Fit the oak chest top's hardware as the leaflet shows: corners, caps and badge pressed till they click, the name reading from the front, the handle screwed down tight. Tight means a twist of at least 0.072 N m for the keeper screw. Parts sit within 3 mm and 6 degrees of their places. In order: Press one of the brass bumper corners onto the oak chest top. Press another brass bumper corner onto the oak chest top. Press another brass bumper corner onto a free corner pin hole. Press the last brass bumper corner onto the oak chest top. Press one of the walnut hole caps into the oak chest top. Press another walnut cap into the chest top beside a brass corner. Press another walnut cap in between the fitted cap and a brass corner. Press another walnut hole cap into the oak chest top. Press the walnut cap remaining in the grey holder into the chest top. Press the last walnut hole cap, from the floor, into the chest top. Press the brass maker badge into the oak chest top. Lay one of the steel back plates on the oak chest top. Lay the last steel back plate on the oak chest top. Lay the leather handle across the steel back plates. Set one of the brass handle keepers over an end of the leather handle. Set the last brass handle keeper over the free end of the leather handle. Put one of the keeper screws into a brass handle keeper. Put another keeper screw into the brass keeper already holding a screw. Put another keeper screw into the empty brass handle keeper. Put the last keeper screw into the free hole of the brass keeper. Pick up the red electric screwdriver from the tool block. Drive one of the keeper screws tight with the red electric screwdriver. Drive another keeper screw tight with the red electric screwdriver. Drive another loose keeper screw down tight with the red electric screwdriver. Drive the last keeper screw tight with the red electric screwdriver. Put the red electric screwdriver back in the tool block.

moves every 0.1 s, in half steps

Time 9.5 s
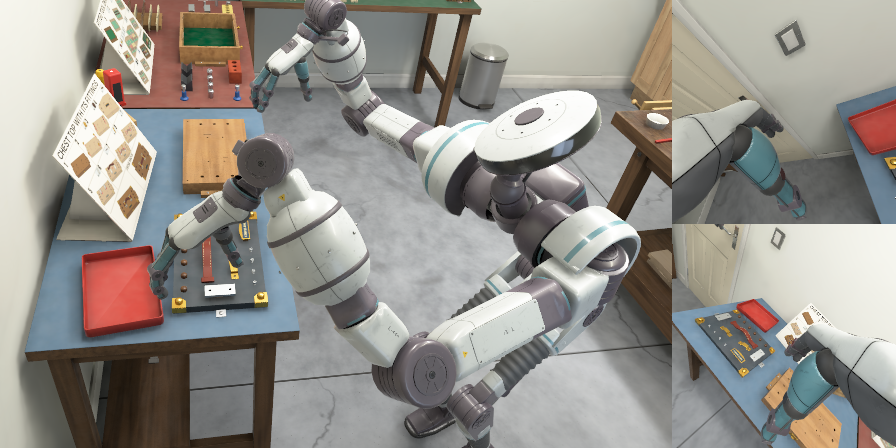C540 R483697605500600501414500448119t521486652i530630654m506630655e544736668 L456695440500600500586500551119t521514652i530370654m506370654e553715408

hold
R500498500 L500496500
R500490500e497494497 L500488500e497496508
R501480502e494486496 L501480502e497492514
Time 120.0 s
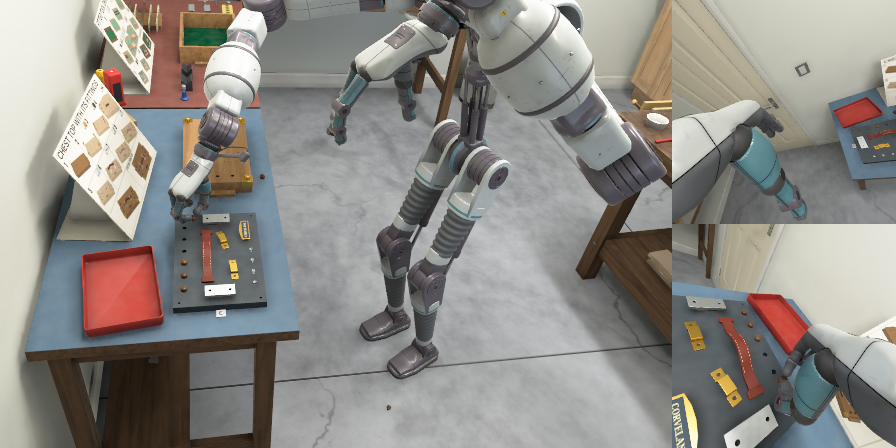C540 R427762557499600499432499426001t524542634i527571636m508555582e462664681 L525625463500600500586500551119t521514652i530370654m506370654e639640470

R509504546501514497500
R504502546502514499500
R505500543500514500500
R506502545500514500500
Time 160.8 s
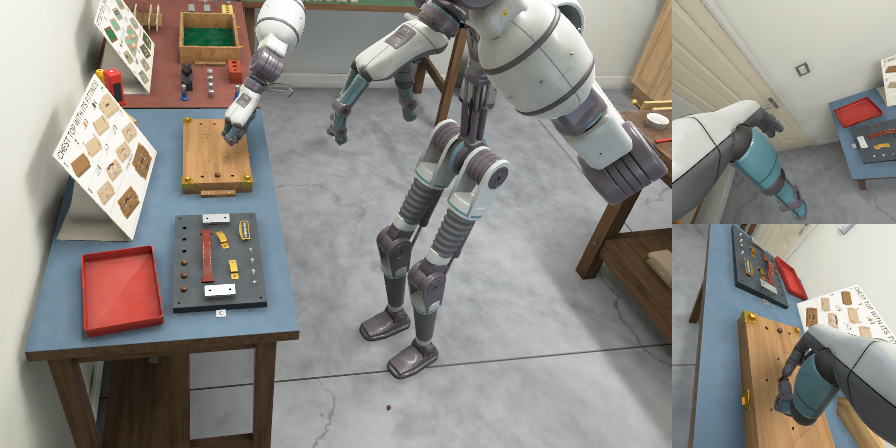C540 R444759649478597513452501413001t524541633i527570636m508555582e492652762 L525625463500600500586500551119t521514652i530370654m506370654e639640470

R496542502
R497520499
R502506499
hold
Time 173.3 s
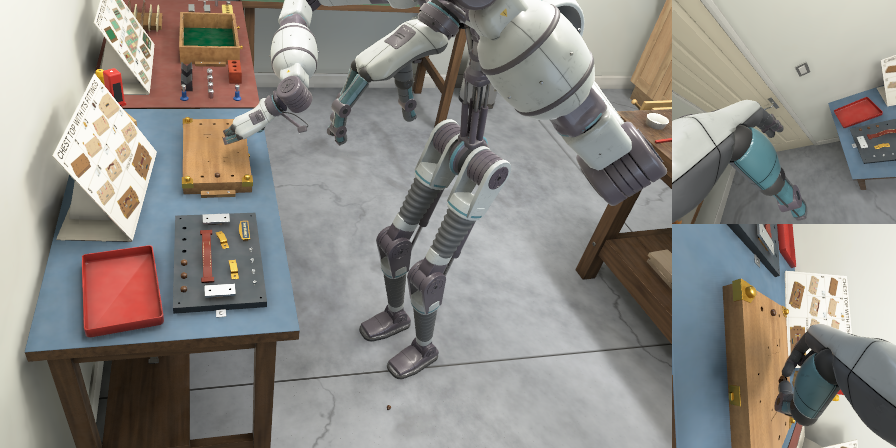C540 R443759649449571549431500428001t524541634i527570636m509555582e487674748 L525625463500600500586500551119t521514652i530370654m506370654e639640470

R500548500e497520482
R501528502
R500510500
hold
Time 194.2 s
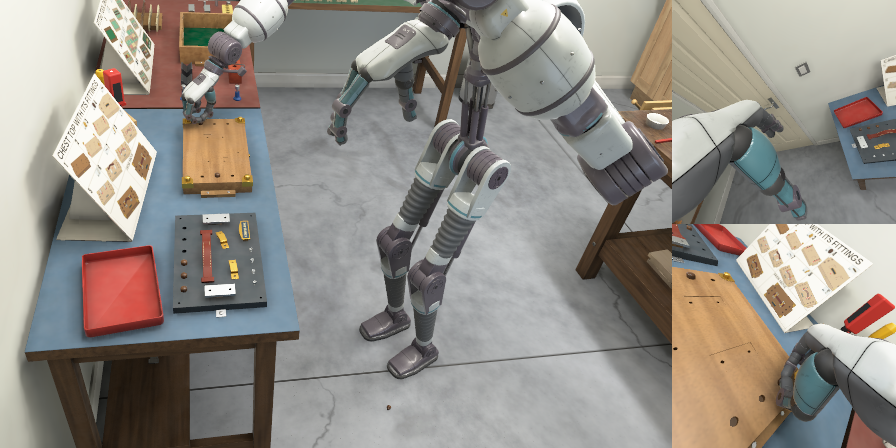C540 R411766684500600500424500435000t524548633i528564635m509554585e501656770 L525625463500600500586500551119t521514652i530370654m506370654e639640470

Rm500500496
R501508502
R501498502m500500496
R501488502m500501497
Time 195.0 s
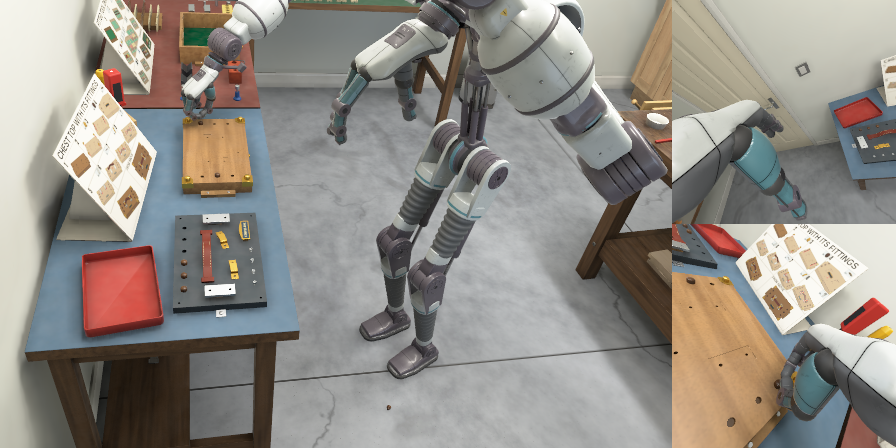C540 R411763685500600500424500435000t524549633i528564635m509555579e502654771 L525625463500600500586500551119t521514652i530370654m506370654e639640470

hold
Rm500500499
R499500498
R502494488t500501498i500501498m500500503
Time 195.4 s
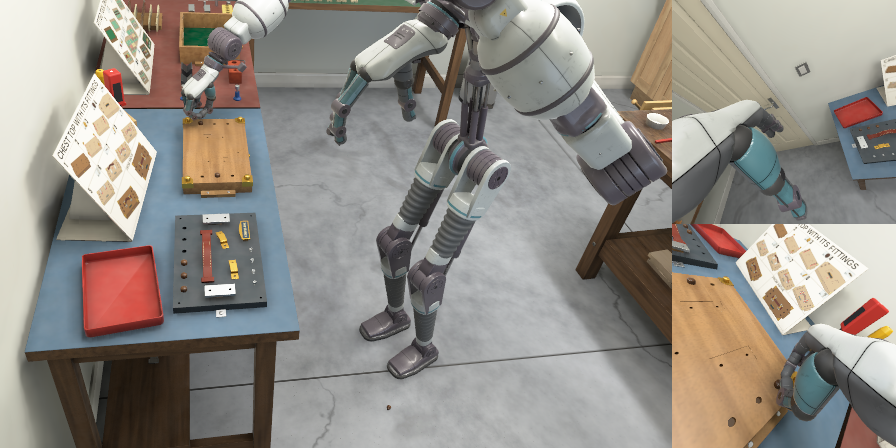C540 R411763685500600500424500435000t524549633i528564635m509555579e502654771 L525625463500600500586500551119t521514652i530370654m506370654e639640470

R504486472500498500500t500491501i499511500m500500507
R506488441500494500500t500485501i498518501m500499513
R508496414500492500500i498516501m500498510
R509502397500490500500t500492500m500500507
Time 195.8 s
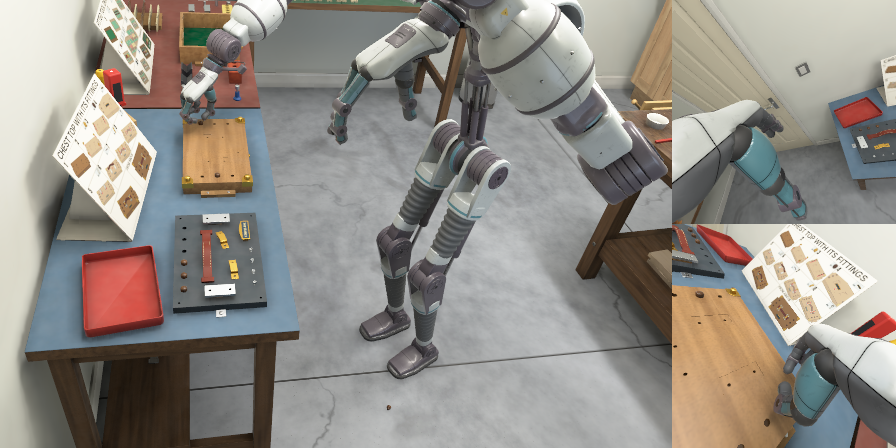C540 R412761673500600500426500432010t524537634i526580635m509554590e499657767 L526625463500600500586500551119t521514652i530370654m506370654e639640470

R508502390500488500500
R509500388500488500500e461538447
R511500387500490500500i500499500e461536443
R511500387500490500500e462538440
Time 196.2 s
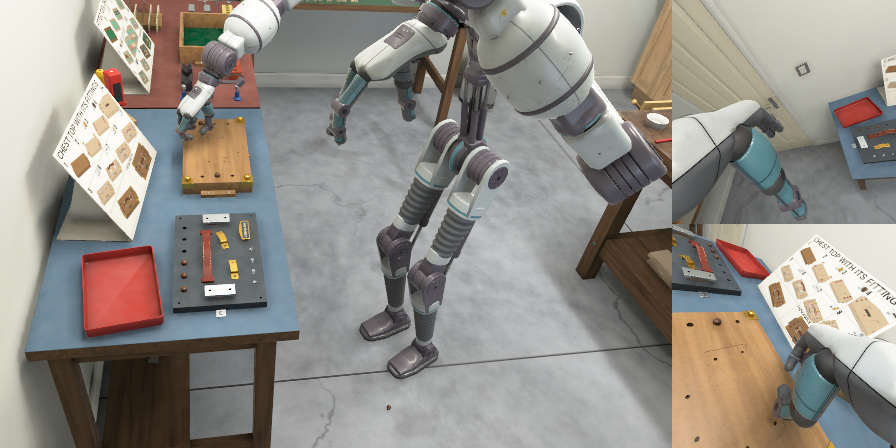C540 R414761650500600500432500427014t524534633i526583635m509555593e491666756 L525625463500600500586500551119t521514652i530370654m506370654e639640470

R511500387500488500500t500501500e463540437
R511502387501488502500e463538433
R511500387501490502500
R509500388500490500500
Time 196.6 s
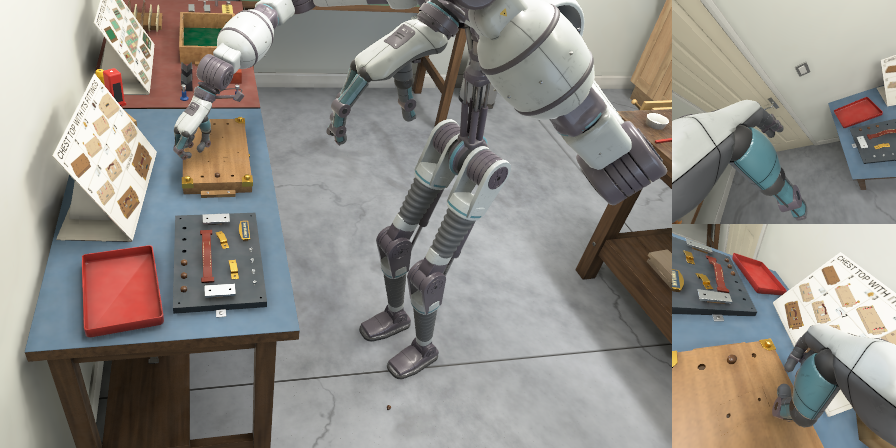C540 R416762629500600500438500422013t524535633i526582635m509555593e483674742 L525625463500600500586500551119t521514652i530370654m506370654e639640470

R512502389500488500500
R512500389498488501500
R512498389498490501500
R511500387500490500500e472522412
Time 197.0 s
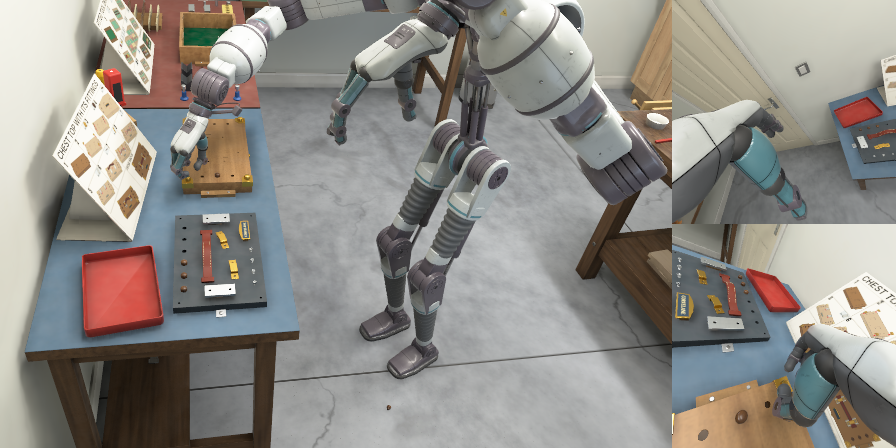C540 R419762602501600500445500416013t524535633i526582635m509555593e477681725 L525625463500600500586500551119t521514652i530370654m506370654e639640470

R511502387501488502500e473518409
R509500388499488503500e478516407
R512502389498490501500e482518406
R512498389500490500500
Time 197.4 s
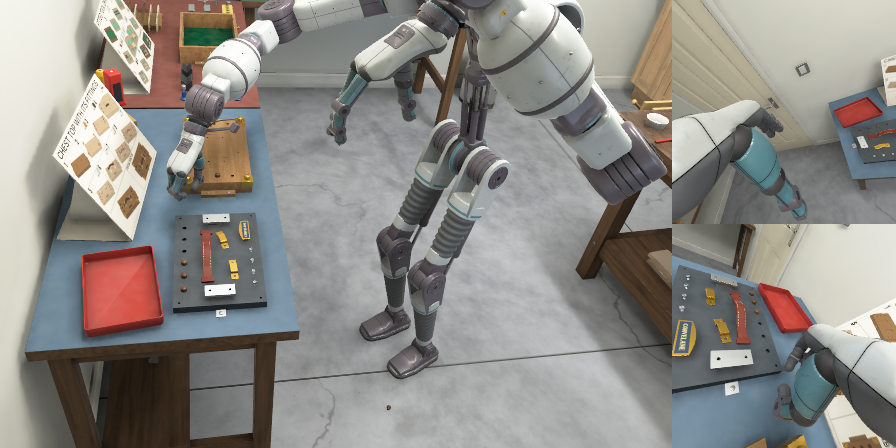C540 R421762578500600500452500412013t524535633i526582635m509555593e472685705 L525625463500600500586500551119t521514652i530370654m506370654e639640470

R513504391500490500500
R509498388499490503500
R509498388499488503500
R513502386501488502500e500502392
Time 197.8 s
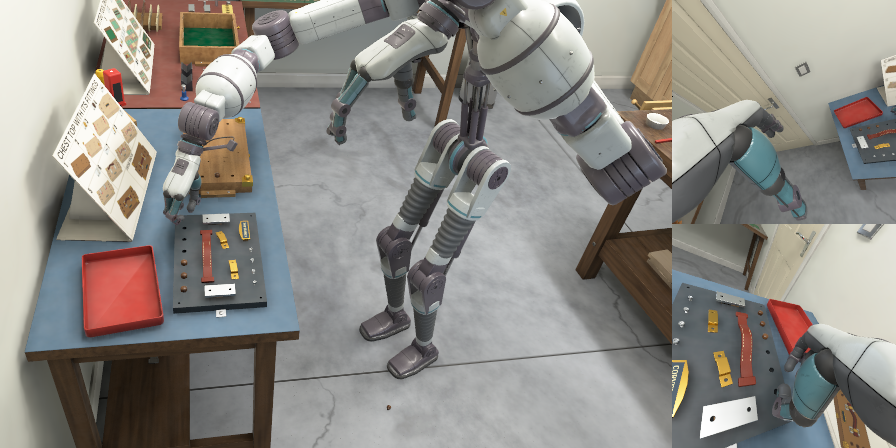C540 R423762554501600500460500409013t524535633i526582635m509555593e471688683 L525625463500600500586500551119t521514652i530370654m506370654e639640470

R512502389498490501500e504498390
R511508398498492501500
R509518412499492503500
R508526440
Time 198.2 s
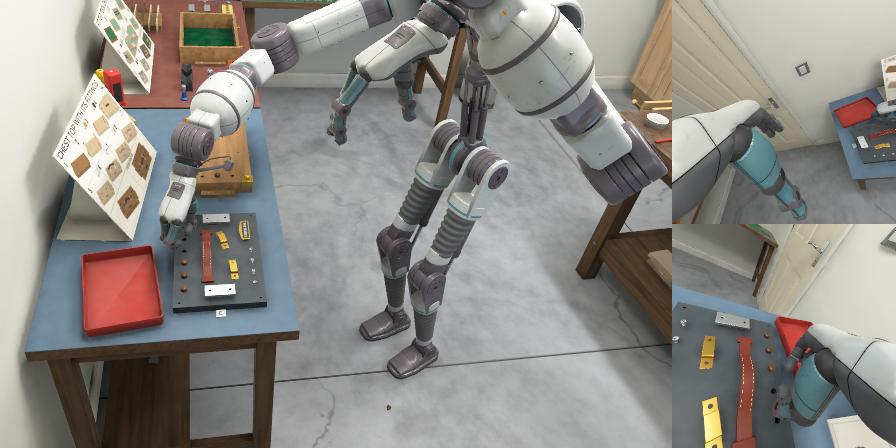C540 R425763534501600500465500406013t524535633i526582635m509555593e473688660 L525625463500600500586500551119t521514652i530370654m506370654e639640470

R502526469
R498516490
hold
R501500502500500500500
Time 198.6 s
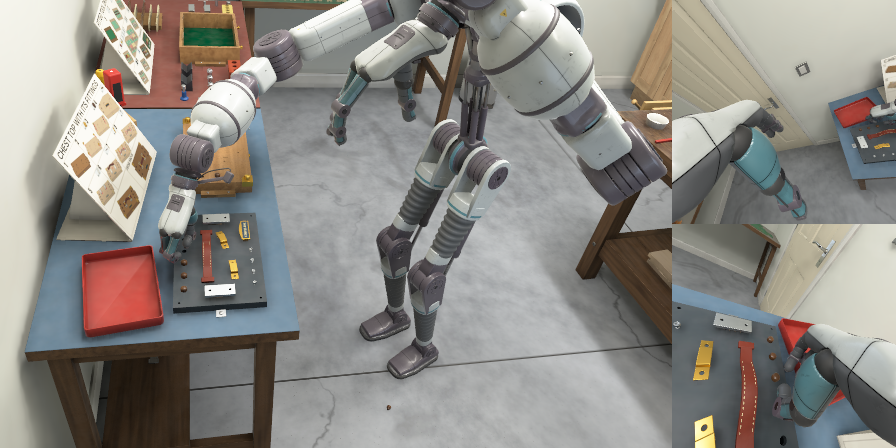C540 R425768528500600500467500406013t524535633i526582635m509555593e475689655 L525625463500600500586500551119t521514652i530370654m506370654e639640470

R501502502
hold
R499502498
R501506491
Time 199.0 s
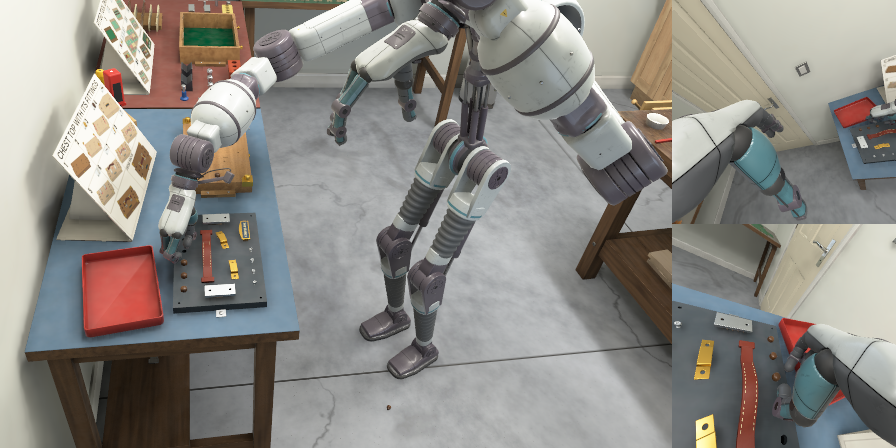C540 R426768528500600500467500406013t524535633i526582635m509555593e475690654 L525625463500600500586500551119t521514652i530370654m506370654e639640470

R505514485
R506520482
R505520485498498501500
R502518490
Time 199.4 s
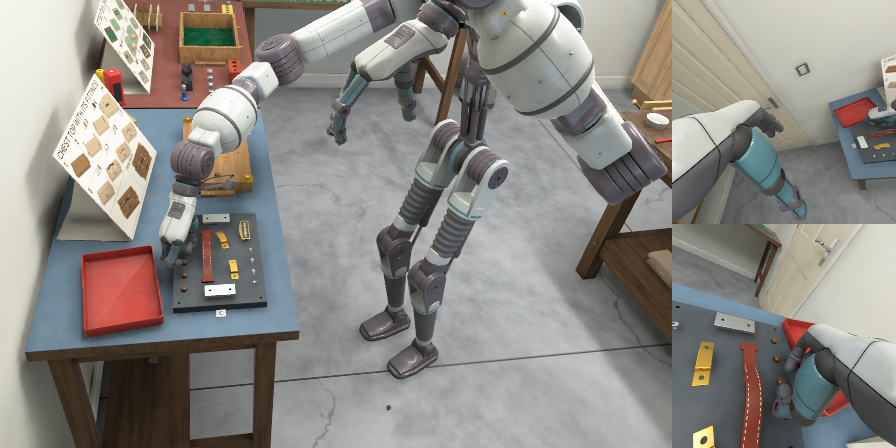C540 R427771524500600500467500405013t524535633i526582635m509555593e477691650 L525625463500600500586500551119t521514652i530370654m506370654e639640470

R501516497
hold
R500502500
Ri500498500
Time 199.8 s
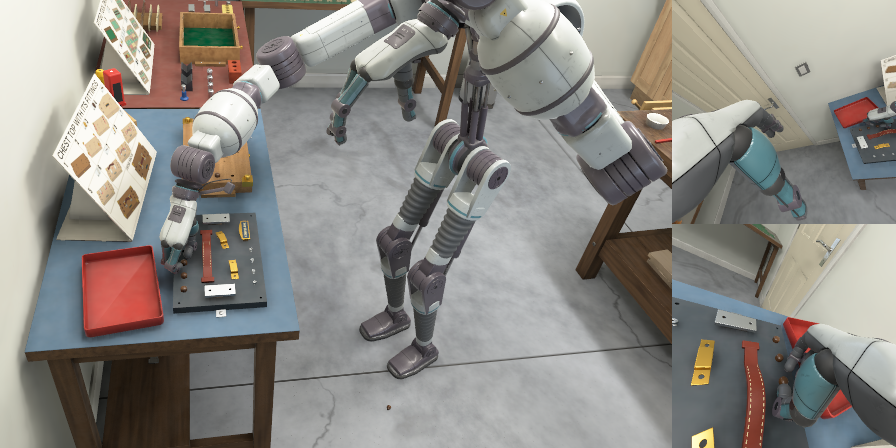C540 R426773524500600499468499405013t524535633i526582635m509555593e478692650 L525625463500600500586500551119t521514652i530370654m506370654e639640470

Rt500504500i500495500
hold
Ri501495500
Rt500502500i501495500
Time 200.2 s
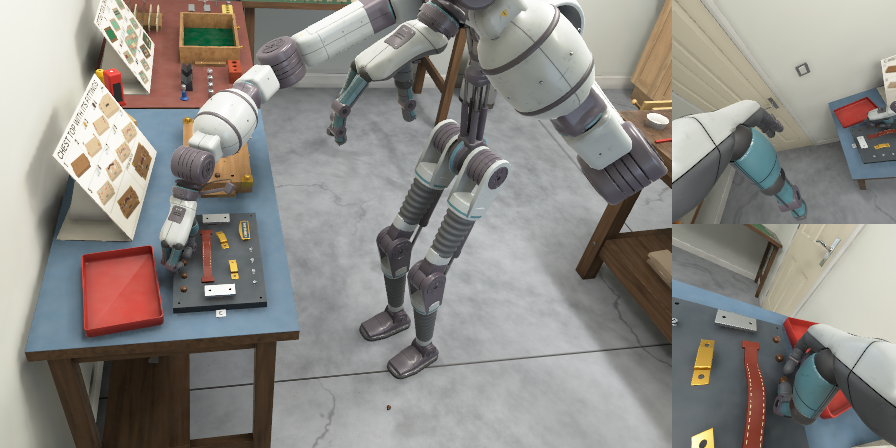C540 R427773524500600499468499405006t524539633i527576635m509555593e478692649 L525625463500600500586500551119t521514652i530370654m506370654e639640470

Ri501495500
Rt500502500i500495500
Rt500504500i500495500
Rt500504500i500495500
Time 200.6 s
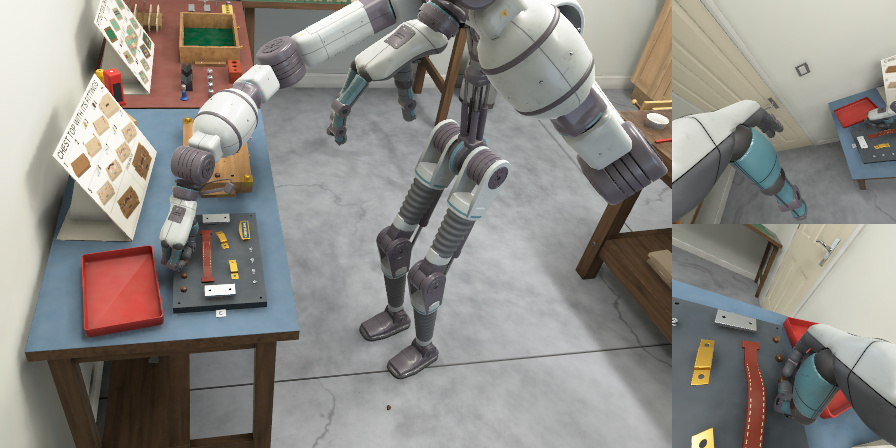C540 R427773524500600499468499405001t524541634i527571635m509555593e478692649 L525625463500600500586500551119t521514652i530370654m506370654e639640470

Rt500501500i500498500
Rt500502498i500498498m500500499
Rt501503497i501497497m500499496
Ri501497498
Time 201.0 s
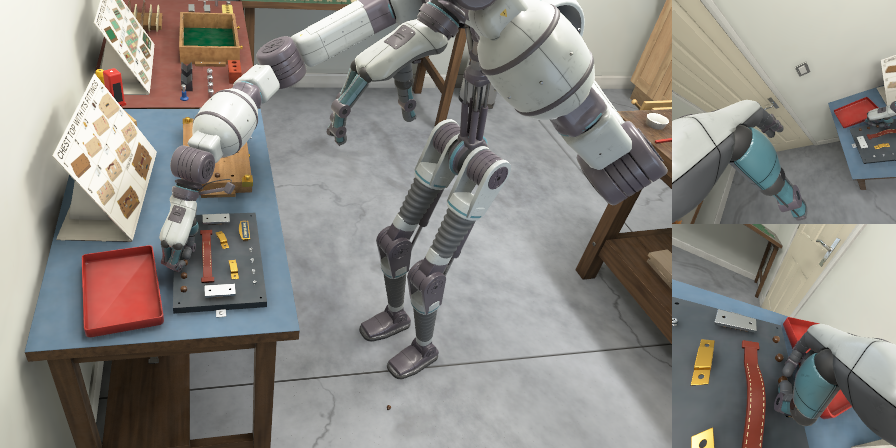C540 R427774524500600499468499405001t524541633i527570635m509554590e478692649 L525625463500600500586500551119t521514652i530370654m506370654e639640470

R500498500t501505498i501496498m500500496
R500492500t500505499m500500496
R500486500m500500496
R500484500m500500496
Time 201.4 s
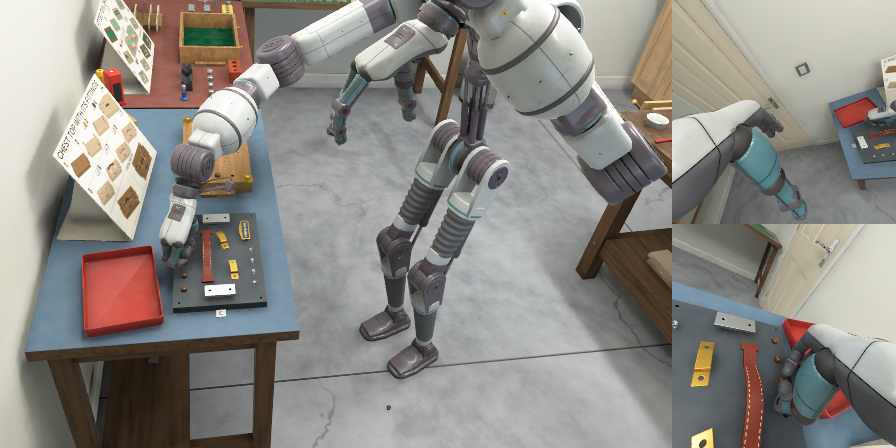C540 R427772524500600499468499405001t524541634i527570635m509554585e477692650 L525625463500600500586500551119t521514652i530370654m506370654e639640470

R500490500
Rm500500497
hold
Rm500501497
R500496500
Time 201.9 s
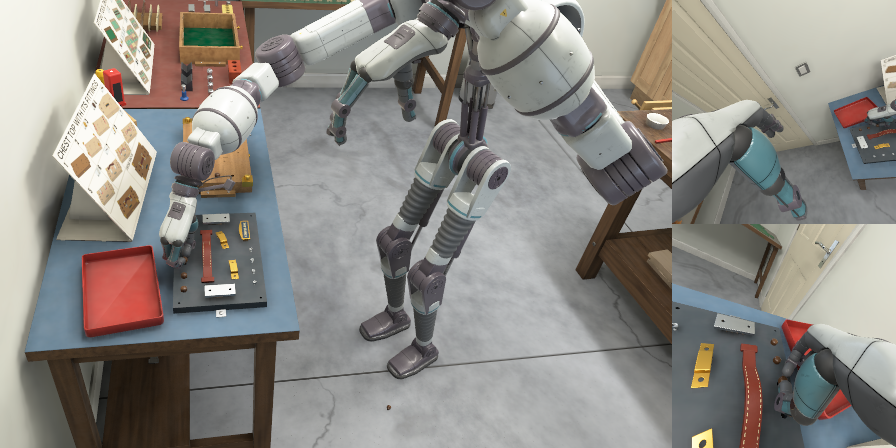C540 R427771524500600499468499405001t524541634i527570635m509554582e477691650 L525625463500600500586500551119t521514652i530370654m506370654e639640470

R500484504
R499466507e485480515
R499444513
R500430522
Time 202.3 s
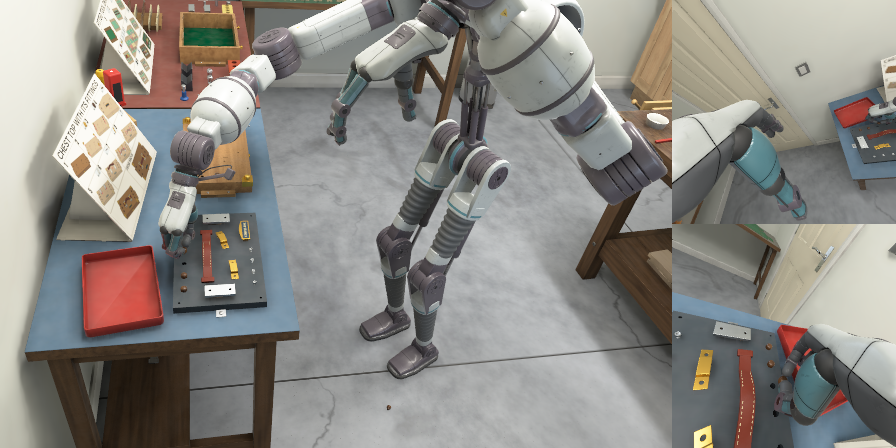C540 R427762526500600499467499405001t524541634i527570635m509555580e474688654 L525625463500600500586500551119t521514652i530370654m506370654e639640470

R500440546502500499500
R497456566
R495478582
R496494588e488492590
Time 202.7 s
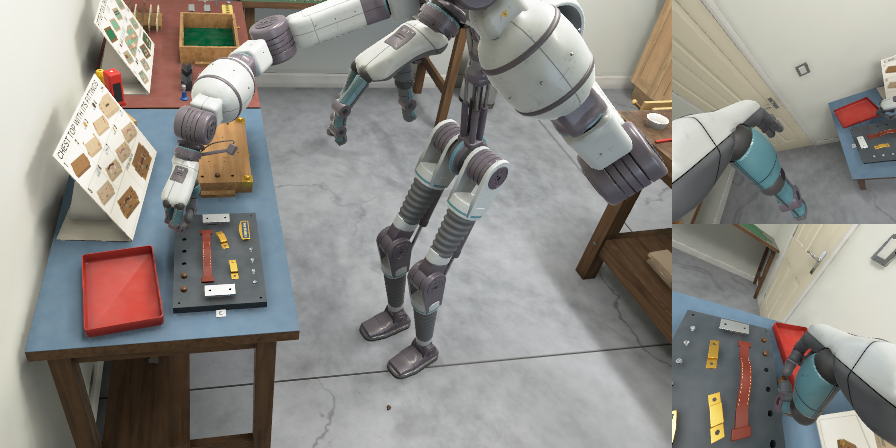C540 R426754540499600500467499405001t524541634i527570635m509555580e470684669 L525625463500600500586500551119t521514652i530370654m506370654e639640470

R497500590
R496500588
R498502588
R498502588
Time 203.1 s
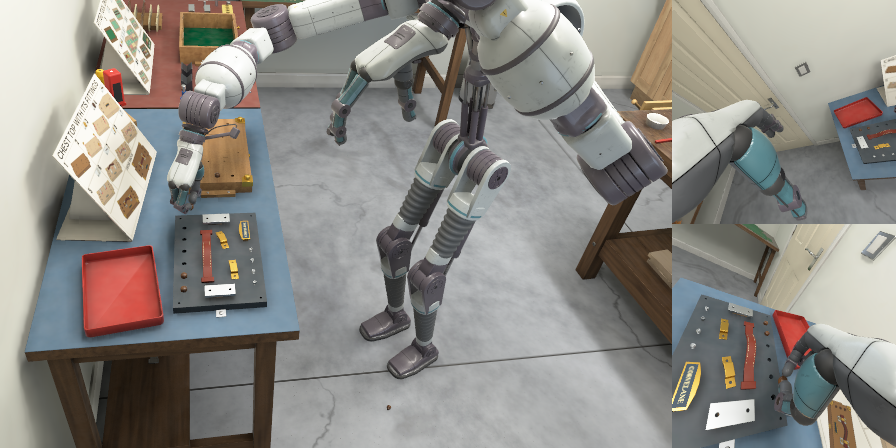C540 R426754559499600500467499405001t524541634i527570635m509555580e469684688 L525625463500600500586500551119t521514652i530370654m506370654e639640470

R496500588e504488583
R495502591e506484582
R497504590e510486580
R496502588e513486577
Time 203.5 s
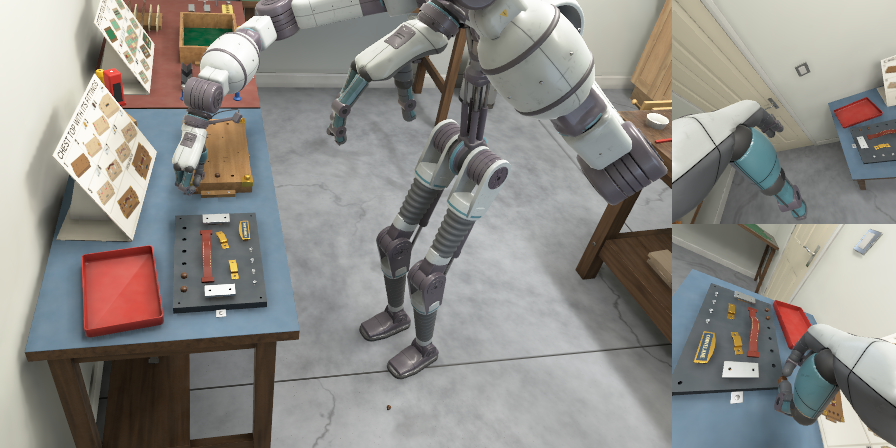C540 R425754578499600500468499405001t524541634i527570635m509555580e470681705 L525625463500600500586500551119t521514652i530370654m506370654e639640470

R496500588
R496500588
R498504588502500499500
R497504586
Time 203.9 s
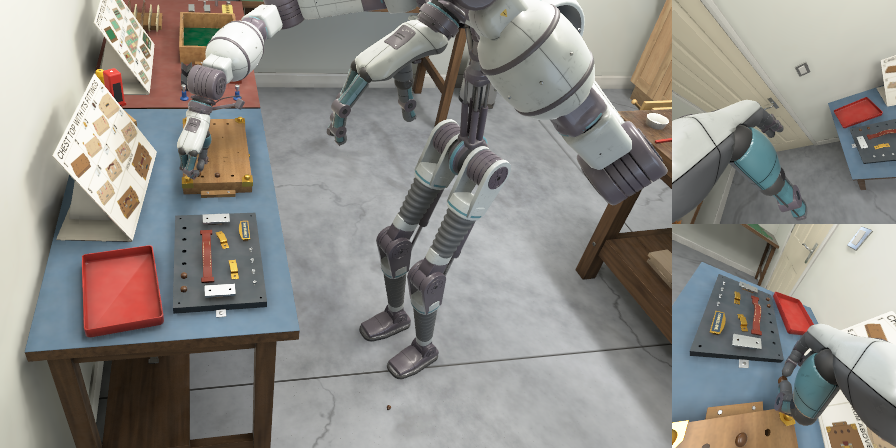C540 R424754597499600500467500405001t524541634i527570635m509555580e474678721 L525625463500600500586500551119t521514652i530370654m506370654e639640470

R497508575
R498518562
R498530542
R497538529e508502514
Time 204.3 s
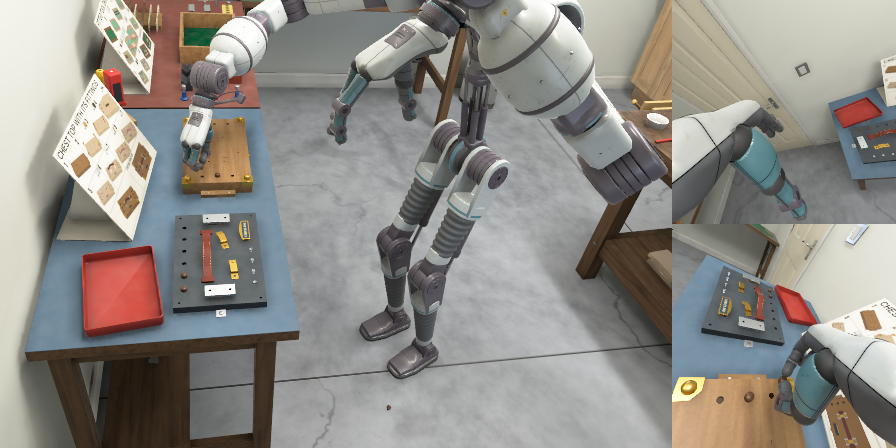C540 R424759609500600500468500405001t524541634i527570635m509555580e478677731 L525625463500600500586500551119t521514652i530370654m506370654e639640470

R500540520e505504507
R498532512e503506503
R500520506
Rt501505498i500496499
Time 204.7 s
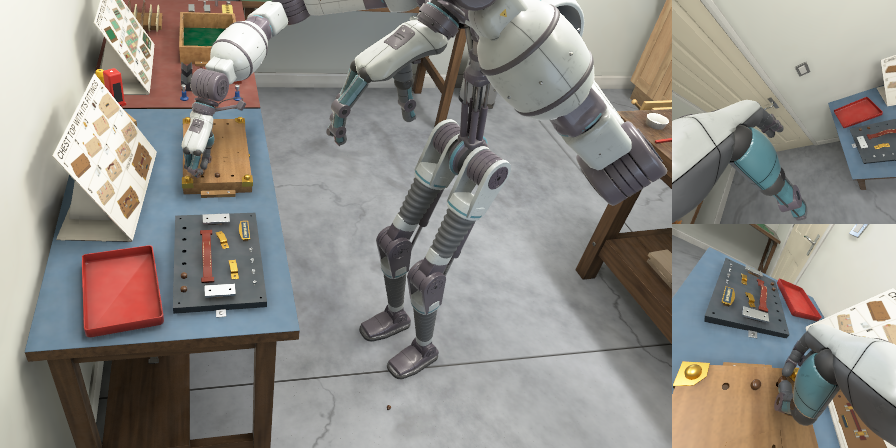C540 R424765611500600500467500405001t524541634i527570635m509555580e479678732 L525625463500600500586500551119t521514652i530370654m506370654e639640470

hold
hold
hold
R500502500503500501500
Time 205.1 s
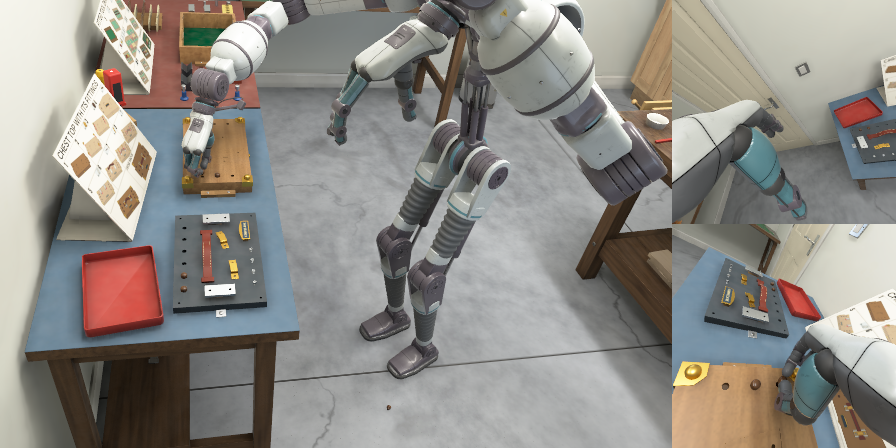C540 R424764611500600501467500405001t524542634i527571636m509555580e479678732 L525625463500600500586500551119t521514652i530370654m506370654e639640470

hold
R499502498503500501500
R500502500503500501500
R502502499504500500500
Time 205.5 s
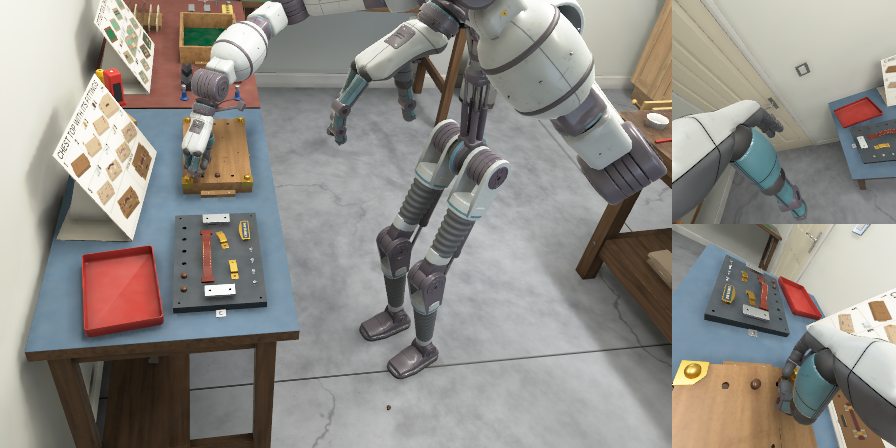C540 R424765611499600503467502405001t524542634i527571636m509555580e478678731 L525625463500600500586500551119t521514652i530370654m506370654e639640470

R500500500505500502500
R499500498
R502502499503500501500
R502504499503500501500
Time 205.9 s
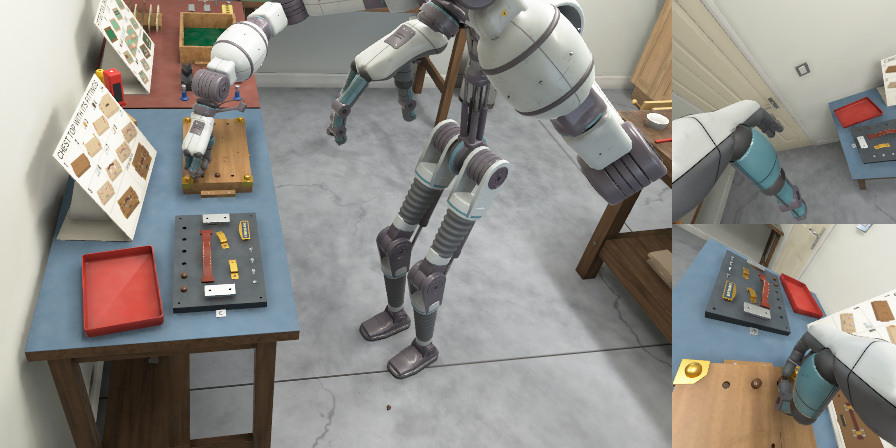C540 R424765611498600505467504406001t524542634i527571636m509555580e478678731 L525625463500600500586500551119t521514652i530370654m506370654e639640470

R500502500503500501500
R500504500503500501500
R500506500503500501500
R500508500
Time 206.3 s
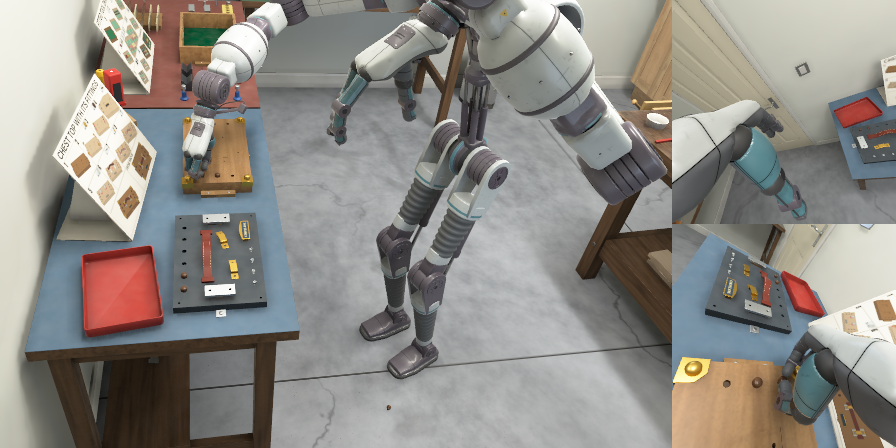C540 R424766611497600507467506406001t524542634i527571636m509555580e478678730 L525625463500600500586500551119t521514652i530370654m506370654e639640470

R499506498
R500504500
hold
R500502500
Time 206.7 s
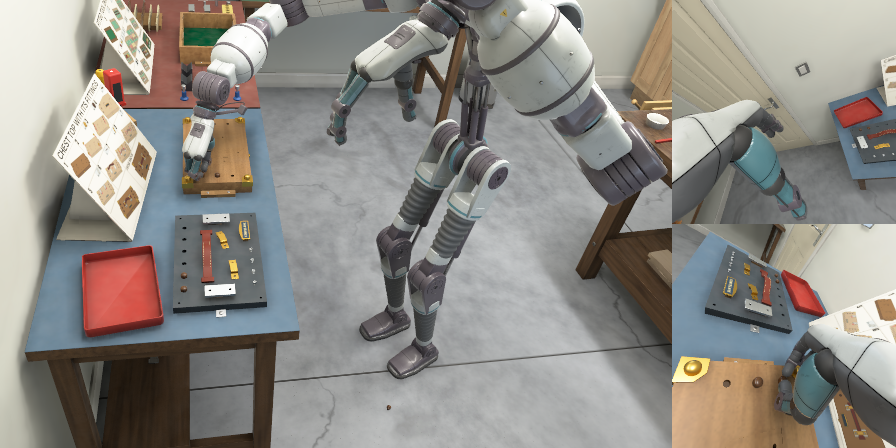C540 R424767611497600507467506406001t524542634i527571636m509555580e478678730 L525625463500600500586500551119t521514652i530370654m506370654e639640470

hold
hold
hold
R500504500t501506497i501493496m500500501
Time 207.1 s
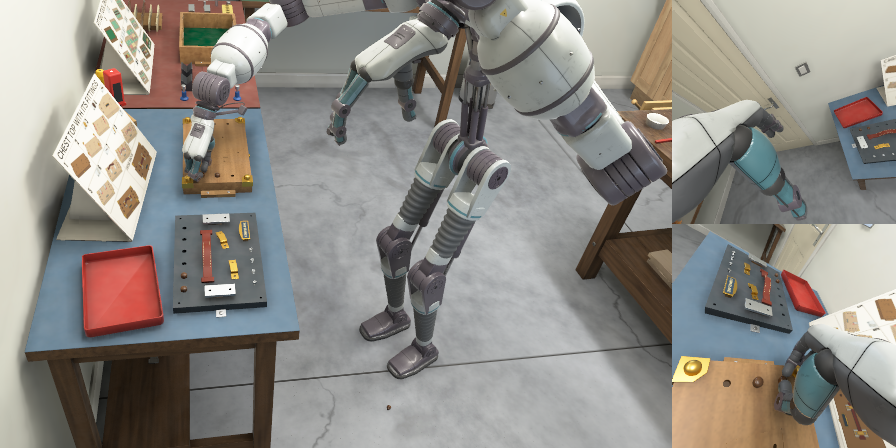C540 R424767611497600507467506406001t524542634i527571636m509555580e478679730 L525625463500600500586500551119t521514652i530370654m506370654e639640470

R500508500t502510495i502490494
R500508500i502489494m500500499
R500508500t502511495
R500510500
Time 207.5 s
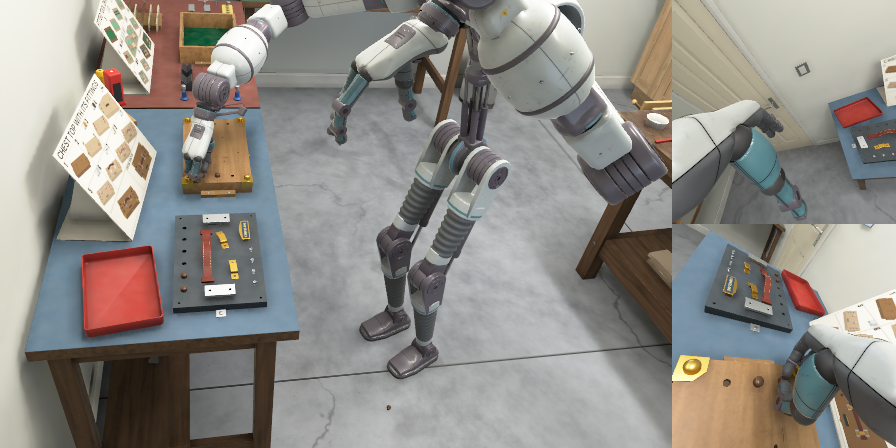C540 R424768611497600507467506406001t524541634i527570635m509555580e478679729 L525625463500600500586500551119t521514652i530370654m506370654e639640470

Rm500500499
hold
Rt501509496i501492496
R503504501t500503499i500497499
R503500501t500499500i500501500
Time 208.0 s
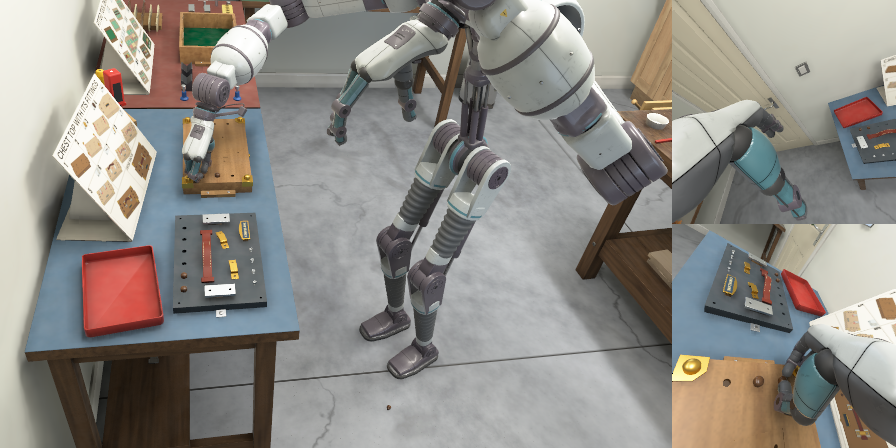C540 R424768611497600507467506406001t524541634i527570635m509555579e478679729 L525625463500600500586500551119t521514652i530370654m506370654e639640470

R503490501
R501480497t500498500i500502500
R499472483
R502474464t500497500i499506500m500499505
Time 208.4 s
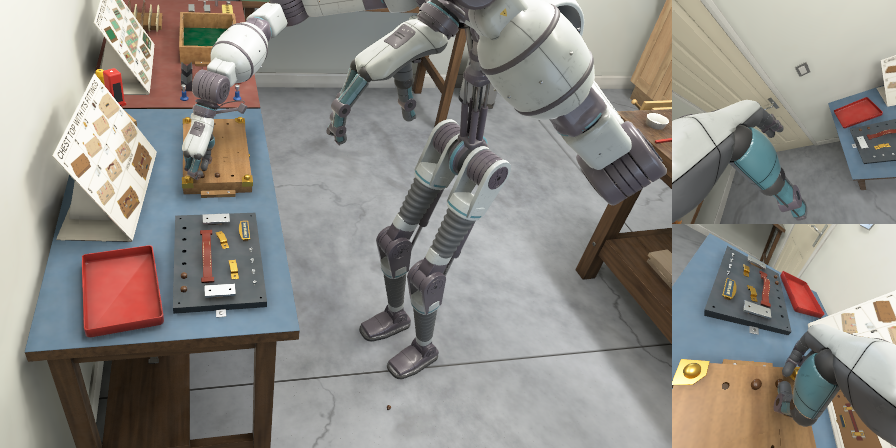C540 R424765610497600507467506406004t524539634i527572635m509555579e478678729 L525625463500600500586500551119t521514652i530370654m506370654e639640470

R503486434499500498500t500494500i499509500m500498509
R503498410t500494500i499509500m500498509e478516431
R505502394497500499500t500497499m499500508e478520416
R503500393t500500499e482520414
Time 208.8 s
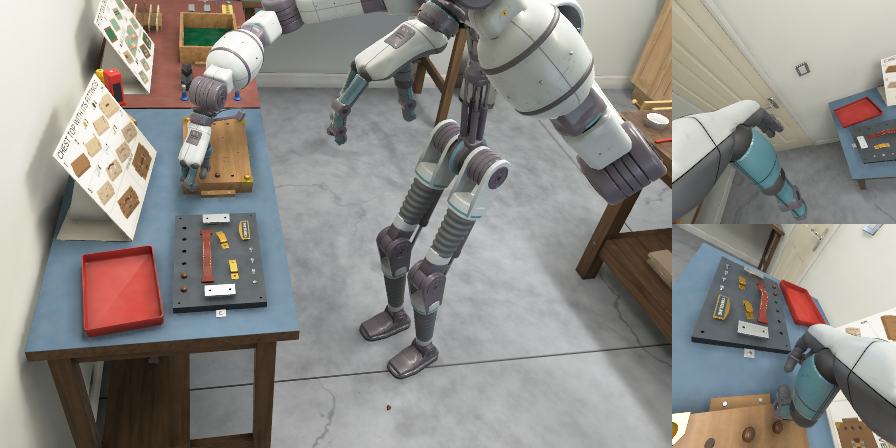C540 R425763596498600506467505406013t524534634i526581635m509553588e473681716 L525625463500600500586500551119t521514652i530370654m506370654e639640470

R505500394497502499500m500501503e484520411
R508502395m500501502
R505500394496500502500
R504500394496500502500
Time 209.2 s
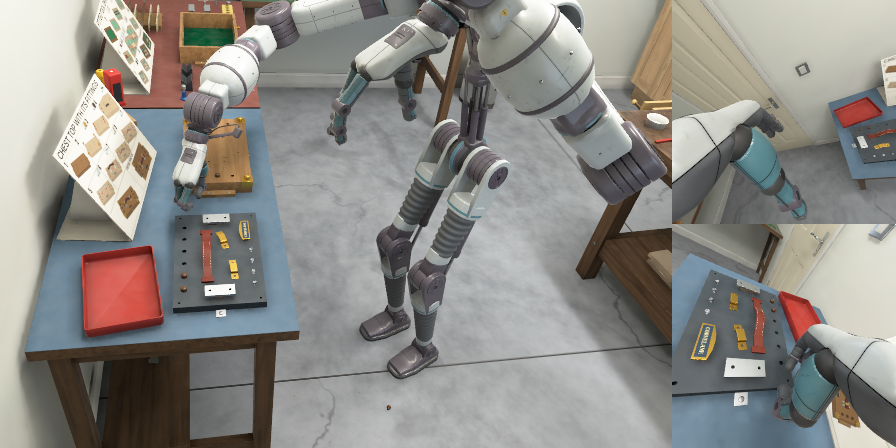C540 R425763573499600505467504406013t524534633i526582635m508554592e471685696 L525625463500600500586500551119t521514652i530370654m506370654e639640470

R505504394
R505502394496500502500e500508402
R505502394496500500500e502504402
R504500394
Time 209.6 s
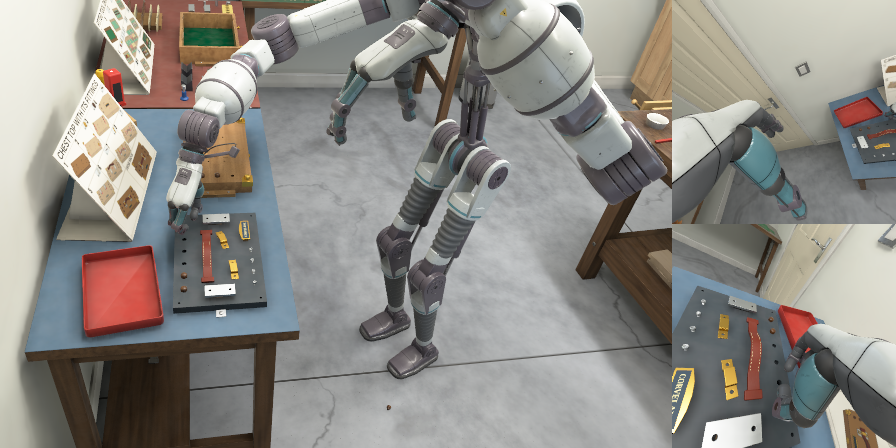C540 R426763547500600502467502406013t524534633i526582635m508555593e471687675 L525625463500600500586500551119t521514652i530370654m506370654e639640470

R506504396498500501500
R504502396496500502500
R505506403
R506514415496500502500
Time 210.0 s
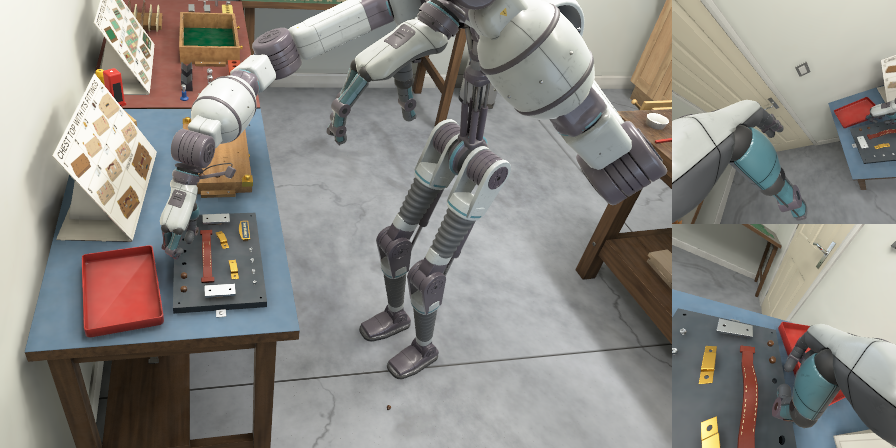C540 R427764525501600501467501406013t524534633i526582635m508555593e475688653 L525625463500600500586500551119t521514652i530370654m506370654e639640470

R503518440
R499520468
R498514490
hold
